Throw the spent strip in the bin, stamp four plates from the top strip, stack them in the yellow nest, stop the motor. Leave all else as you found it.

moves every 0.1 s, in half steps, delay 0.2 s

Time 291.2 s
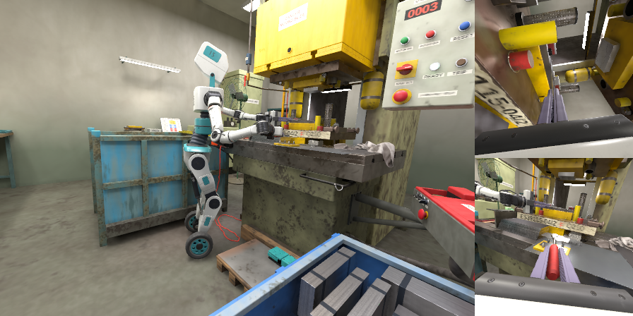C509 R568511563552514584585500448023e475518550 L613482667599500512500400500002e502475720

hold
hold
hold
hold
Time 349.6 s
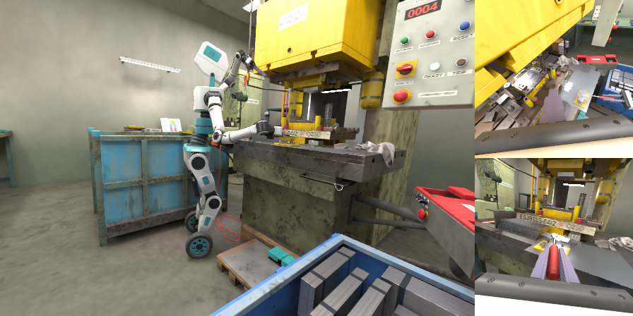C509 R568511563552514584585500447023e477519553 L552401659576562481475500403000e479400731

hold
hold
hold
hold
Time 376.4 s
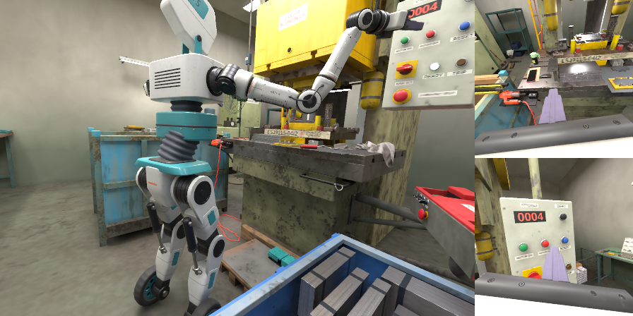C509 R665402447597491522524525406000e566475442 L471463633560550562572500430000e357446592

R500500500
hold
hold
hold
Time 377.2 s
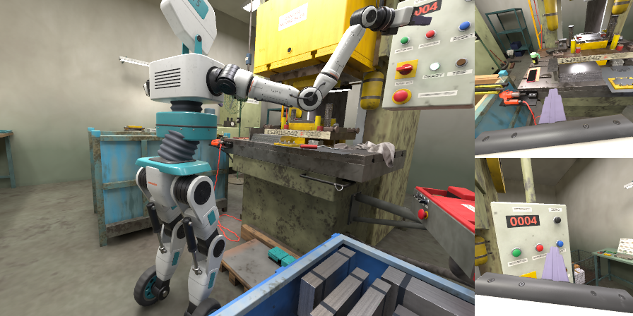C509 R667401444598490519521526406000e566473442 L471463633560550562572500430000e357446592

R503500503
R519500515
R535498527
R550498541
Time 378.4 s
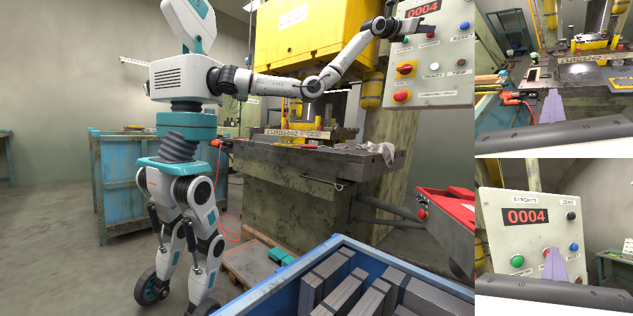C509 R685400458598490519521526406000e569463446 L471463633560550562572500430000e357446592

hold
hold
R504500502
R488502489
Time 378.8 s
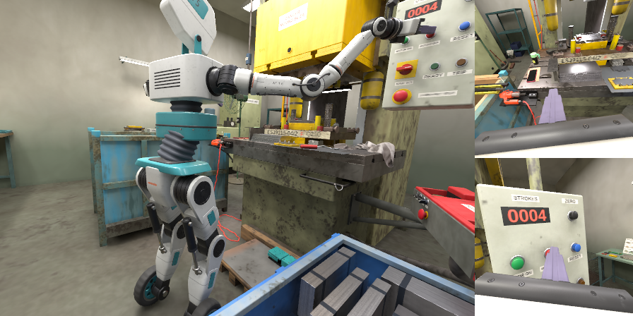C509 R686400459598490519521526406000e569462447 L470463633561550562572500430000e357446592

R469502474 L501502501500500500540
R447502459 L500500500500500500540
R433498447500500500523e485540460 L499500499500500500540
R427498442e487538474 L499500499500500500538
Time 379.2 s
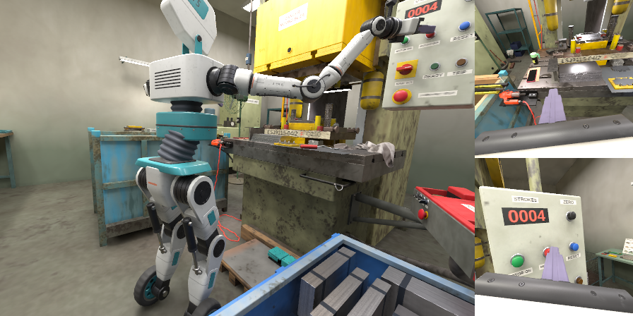C509 R683401457598490519521526406000e568464444 L471463634560550562572500430000e357446592

R427500442500500500540
R429500445500500500540
R435500448499500501531
R447500459
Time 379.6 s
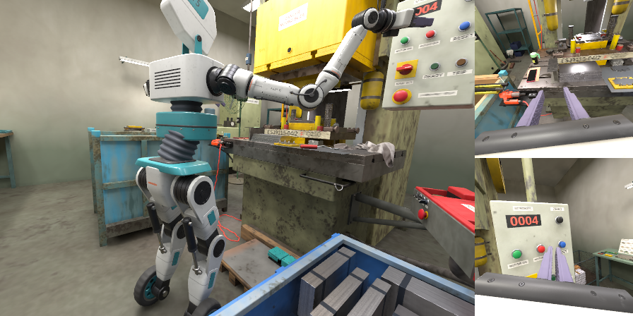C509 R668400445597489519522526406019e565473438 L471463633561550562572500430050e356446592

R463500471
R481502485501500501500
hold
hold
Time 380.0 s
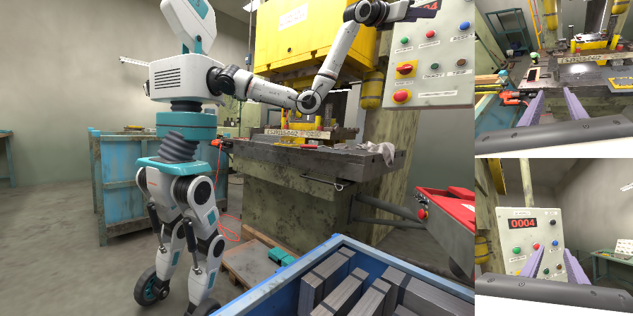C509 R657400436598489519522525406050e564477437 L470463633561550562572500430050e356446592

hold
hold
hold
hold
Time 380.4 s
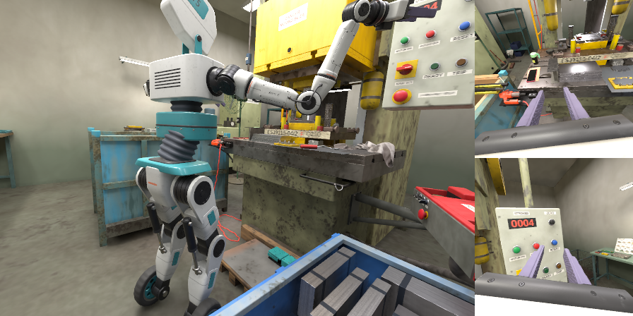C509 R656401436598489519521526406050e564477437 L471463633561550562572500430050e356446592

hold
hold
hold
hold
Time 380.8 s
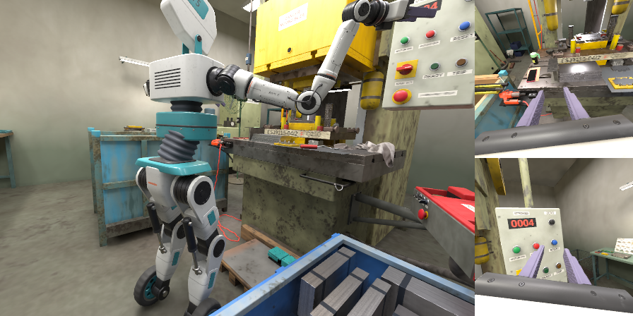C509 R656401436598489519521526406050e564477437 L471463633561550562572500430050e356446592

R489512523496496501500
R476526548493490504500
R466538570490484507500 L500500500
R460546584488482508500
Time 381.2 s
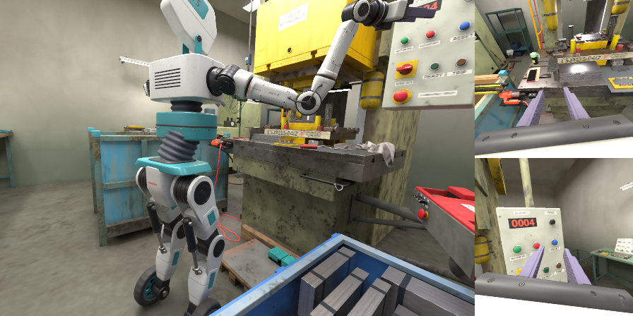C509 R655401437597490520522525406050e564478437 L471463633561550562572500430050e356446592

R457548590485480508500
R454550592485478508497e492530521
R454550592485478508500e492528524
R455550591487480509500
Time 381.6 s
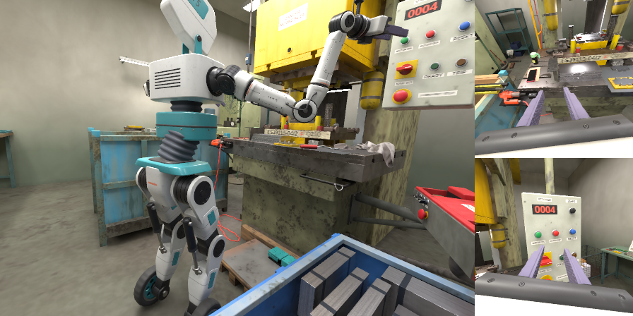C509 R646411454594497533533518407050e562485441 L471463633560550562572500430050e357446592

R455552591487480509500
R454552590485478508500
R454550590485478508500
R454550590487478509500
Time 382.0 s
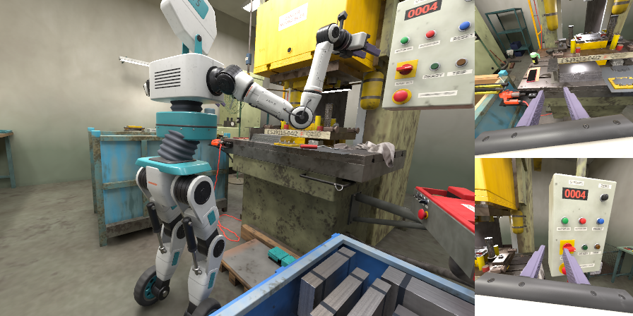C509 R636422474588506546546511412047e560491445 L471463633560550562572500430050e356446592

R453550591487480509500
R451550589487480509497e495514515
R453550588485478508500e496514520
R453548588487478506500
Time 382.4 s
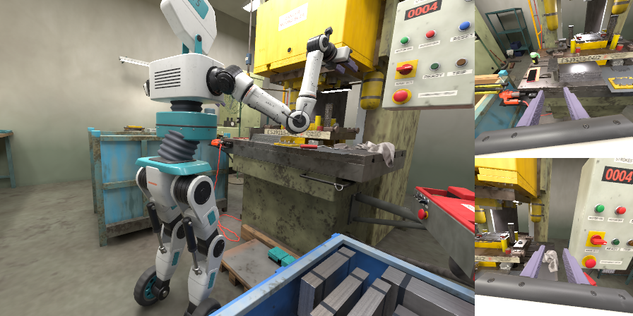C509 R626433494580517558558506419047e558495447 L471463633560550562572500430050e356446592

R453550588488480508500
R453552588487480509500
R451550587485478508500
R451550587487478506500e497504524
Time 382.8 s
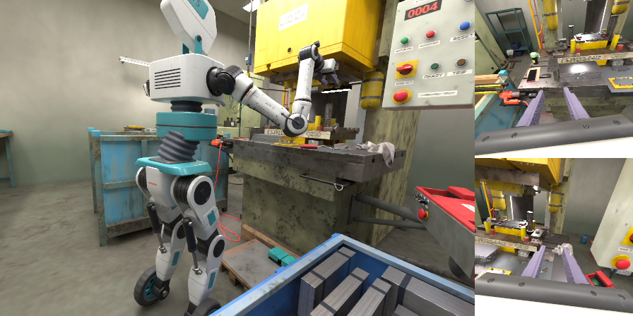C509 R616444513569527567570502428044e557497450 L471463633560550562572500430050e357446592

R451550587488478508500e497506532
R451550587487480509497e498502534
R450550585487480509500e500500533
R450550585487480506500e498500537
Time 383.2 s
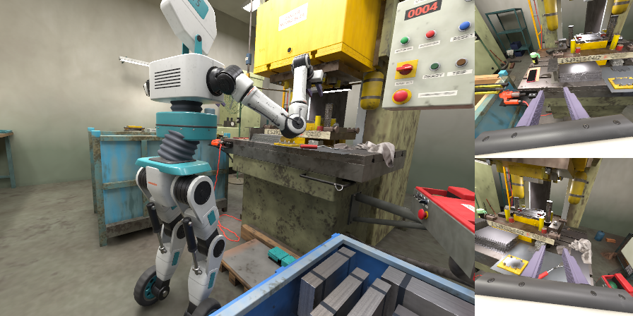C509 R605455532556538574580499440044e557498455 L471463633560550562572500430050e357446592

R450550585487478506500e496500541
R452548584488478508500e495498545
R453548582488480508500e493498546
R455546578488482508500e493498546
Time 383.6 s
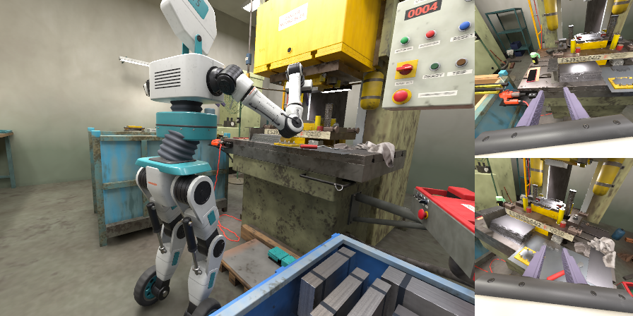C509 R594466551542549576588498453041e556498463 L471463633560550562572500430050e356446592

R464536562491486505500e494498538
R474524542494490503500e494498527
R486512521497494503500
hold
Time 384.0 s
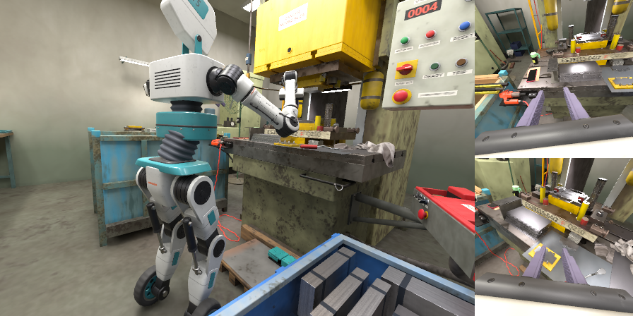C509 R585476568529558576594499465041e555498473 L471463633560550562572500430050e357446592

R500500500
hold
hold
hold
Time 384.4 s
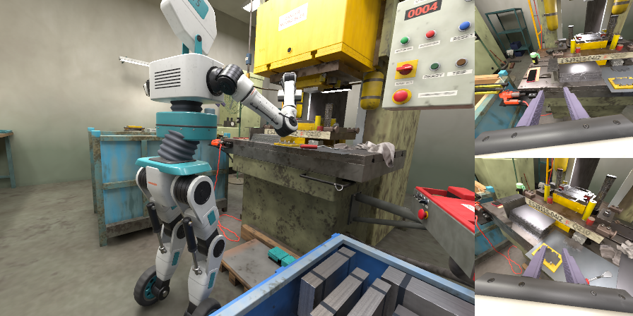C509 R583477570527559576594500467041e555497475 L471463633561550562572500430050e356446592

B504500494
B513500479
R503502500 B523499462
R506504500 L507502502 B529499454
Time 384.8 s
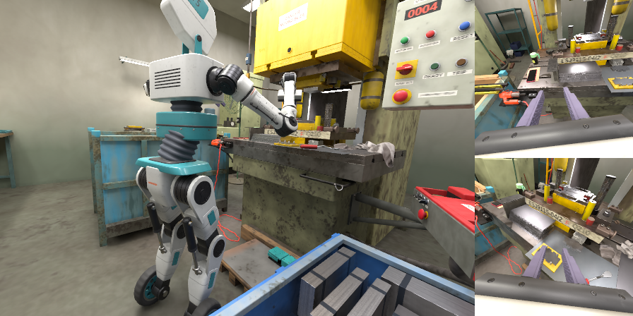C509 R584477570527559576594500467041e555497475 L471463633561550562571500430050e357446593

B527499457
B518499471
L496498498 B506500491
R494496500 L493498498 B499500510
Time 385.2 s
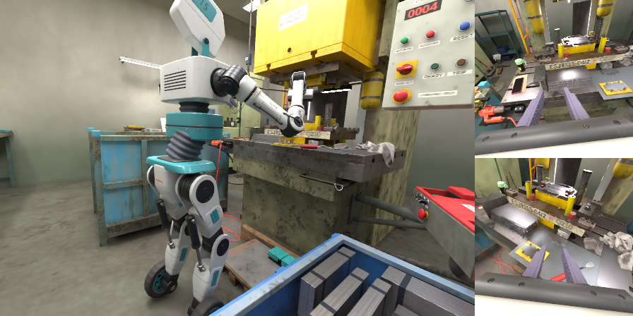C509 R601478560536559572589500455041e560497468 L498463637568550554562500422050e379446610

R496496501 B498500524
R498500504 L497500503 B499500536
B500500547
L499500501 B500500557
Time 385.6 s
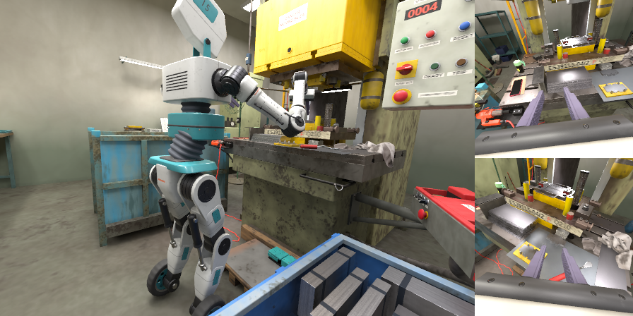C509 R600477563535559573590500457041e561497471 L496463638567550555563500423050e378446611

R499498501 B500500565
L497500500 B500500570
R499500501 B501500573
B501500575
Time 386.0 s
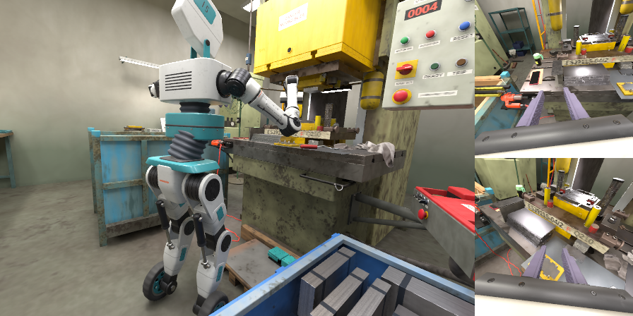C509 R586477588523559577596500472041e563497491 L470463645557550565575500434050e358446598

B500500574
B500500570
B500500564
B500500555
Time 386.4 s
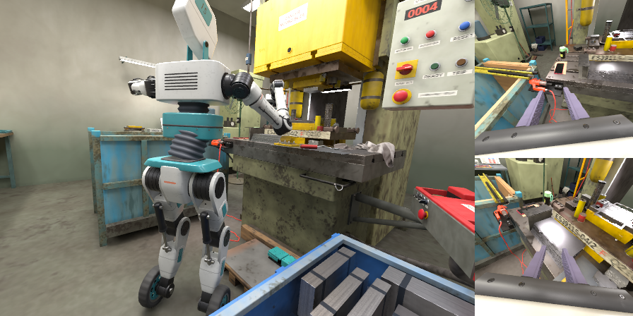C509 R560477618505559580600500494041e559497519 L434463647541550576588500453050e336446576

B500500545
R501500499 B500500534
L503500500 B500500522
R503500497
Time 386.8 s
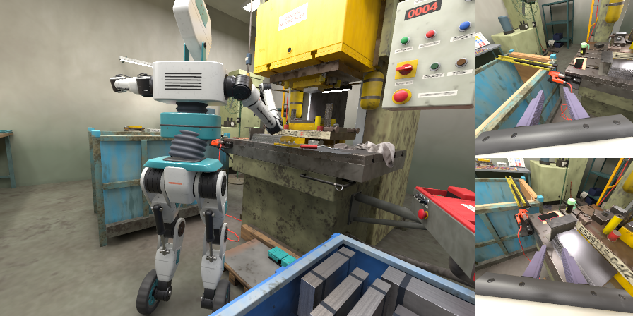C509 R536477636491559580599500511041e553497538 L408463643528550582595500468050e323446557

R504500499 L504500502
R504500499
hold
hold
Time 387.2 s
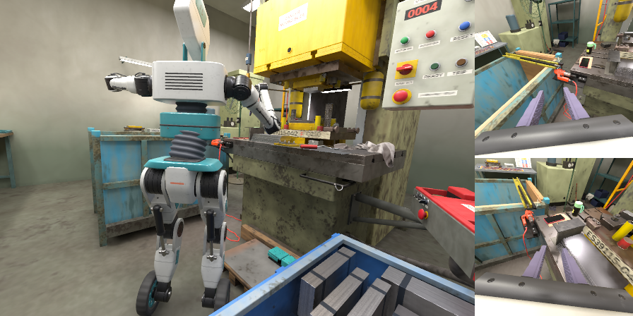C509 R531477640488559580599500515041e551497542 L402463642524550583596500472050e321446552

hold
hold
hold
hold
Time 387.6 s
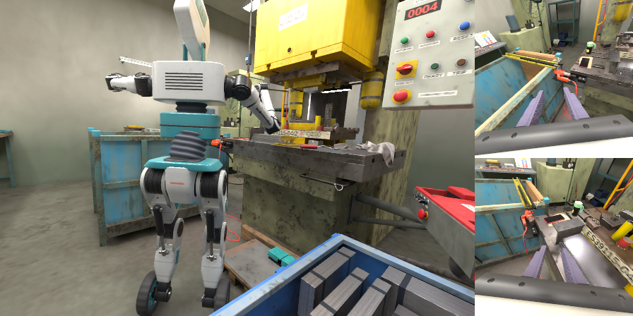C509 R532477640488559580599500515041e551497542 L402463642524550583596500472050e321446553

hold
R518506484496492496500
R539514465492484491500
R558520451489478488500
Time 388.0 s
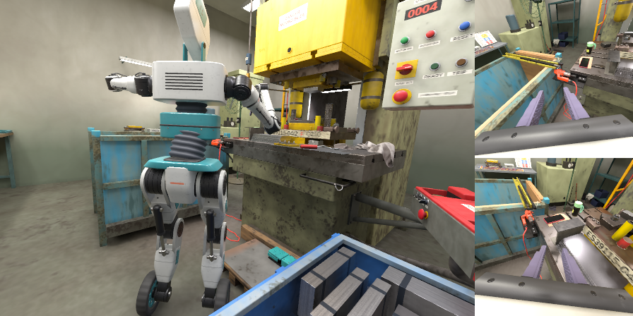C509 R531477640488559580599500515041e551497542 L402463642524550583596500472050e321446552

R567524443487472485503
R570524440485470481500e542480460
R571524439485470481504e536480462
R571524439485470484500e544468453
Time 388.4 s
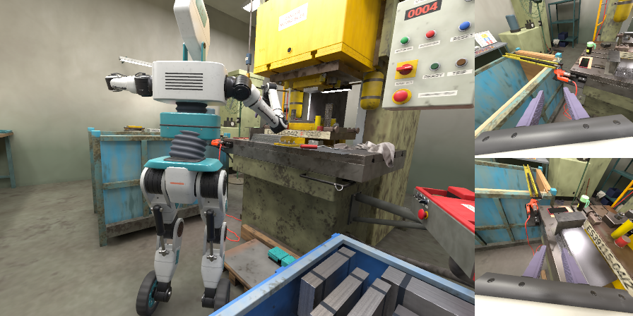C509 R543481630481566573595493531041e560495534 L402463642524550583596500472050e321446552

R573526437485472484500e553454442
R573526437484472482500e551446438
R573526437484470482503e544444444
R574524436484470482500e537442448
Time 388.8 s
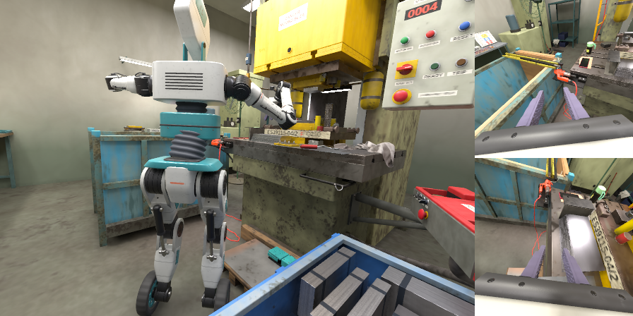C509 R558486616476576560584485552045e569488523 L402463642524550583596500472050e321446552

R574524436484472482500e528448453
R574522436487472482500e522450462
R576524437487470482500e517452468
R576524437485470481500e511464479
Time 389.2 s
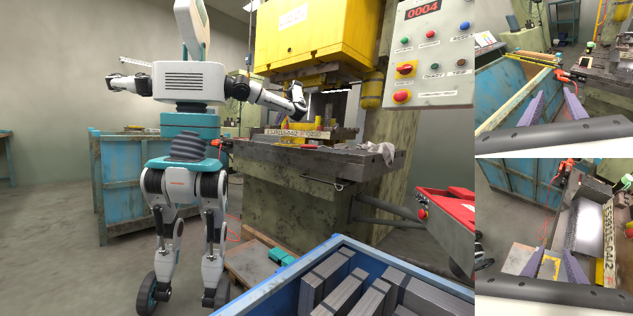C509 R574492602475585545568482571048e577476511 L402463642524550583596500472050e321446552

R576524437484472482504e508466485
R576524437484472482500e506470489
R577522436485470481505
R577522436485470481500
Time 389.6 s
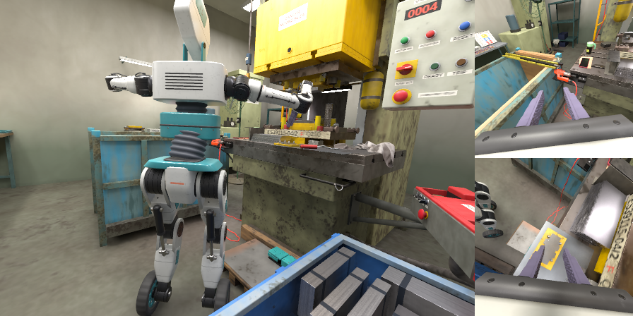C509 R591497589477592531548483586048e580467506 L402463642524550583596500472050e321446552

R578522438485470481500
R578522438485470481500
R578522438485472481503
R577520439485472481500
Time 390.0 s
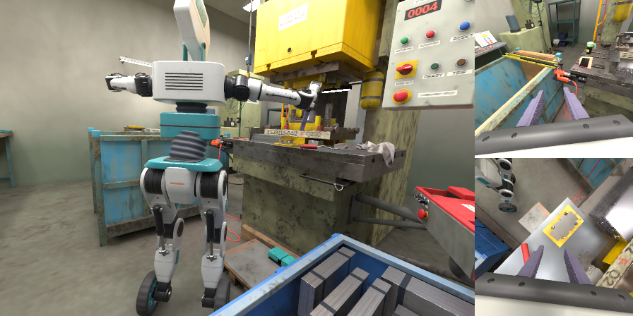C509 R608502575485597517525488596053e581464505 L402463642524550583596500472050e321446552

R572520443485472484500
R559516455488478487500
R541512468492484488500
R522504483
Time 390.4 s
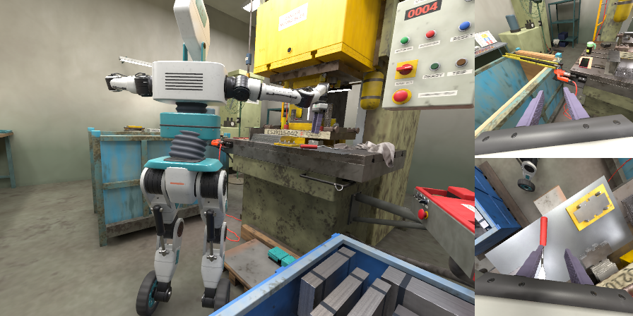C509 R624506561495600504503496600056e581462505 L402463642524550583596500472050e321446552

R507500496497498497500
R501500501499500499500
hold
hold
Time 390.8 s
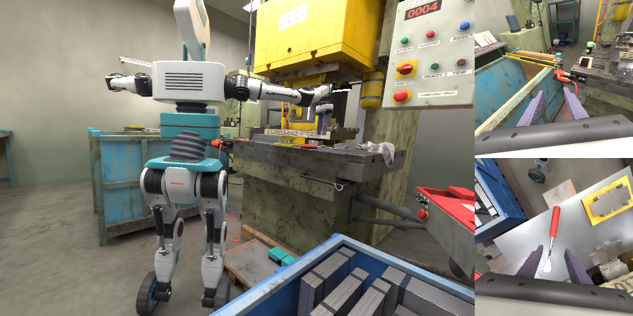C509 R630508557500600500495500600056e581462504 L402463642524550583596500472050e321446552

hold
hold
hold
hold
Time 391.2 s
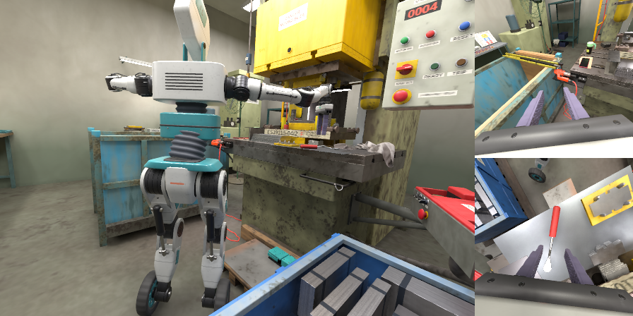C509 R630508557500600500495500600056e581462504 L402463642524550583596500472050e321446552

hold
hold
hold
R502520496500500500496
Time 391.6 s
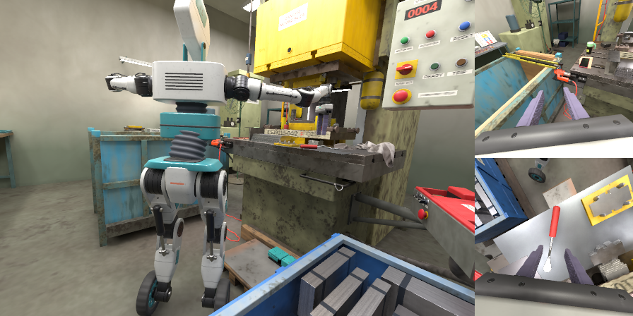C509 R630508557500600500495500600056e581462504 L402463642524550583596500472050e321446552

R503542492500500500489
R505558488500502500500
R506562489500502500481
R505558490
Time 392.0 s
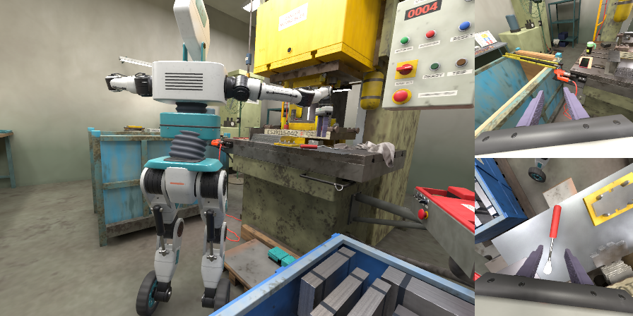C509 R630512556500600500495500600056e581462502 L402463642524550583596500472050e321446552

R503550495501500499493
R500540497
R501532499
R500518500
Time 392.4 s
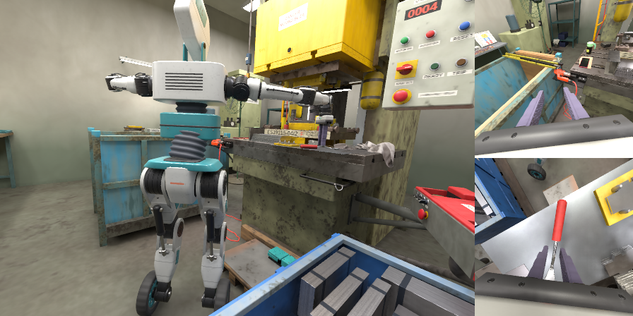C509 R631525554500600500496500600030e582462498 L402463642524550583596500472050e321446552

hold
hold
R500500500500500500470
hold
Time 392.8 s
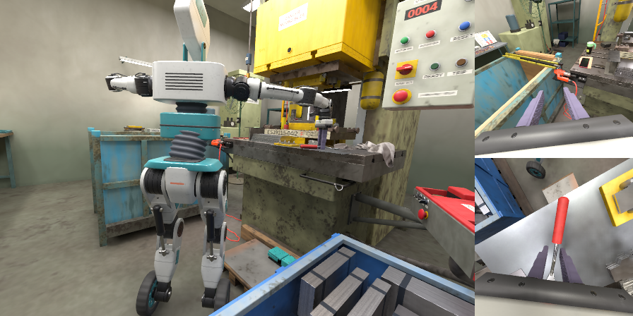C509 R631529554501600500496500600030e582462497 L402463642524550583596500472050e321446552

hold
hold
hold
hold
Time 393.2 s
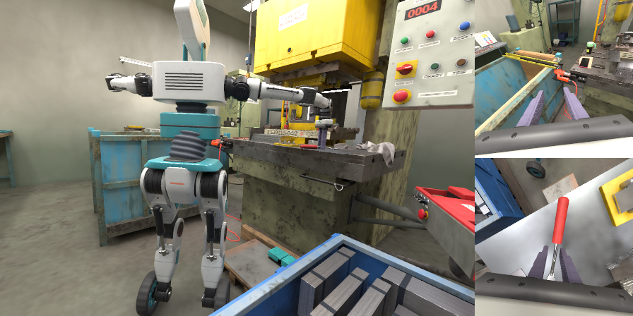C509 R631529554501600500496500600030e582462497 L402463642524550583596500472050e321446552

hold
hold
hold
hold
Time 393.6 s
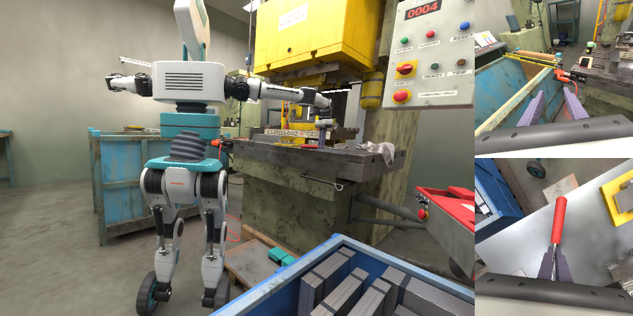C509 R631529554501600500496500600008e582462497 L402463642524550583596500472050e321446552

R503498500500502503500
R504490499501502510500
R504482499499504517500
R500480500499514514500
